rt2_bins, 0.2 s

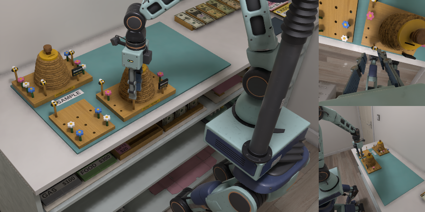R 375 221 138, 0 0 -100, 49 -87 0, 37. Base. Camera -430 916 1021, 52 -53 -67, -68 -73 5

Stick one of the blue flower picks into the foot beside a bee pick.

0 145 159 130 128 128 128 186 128 128 128
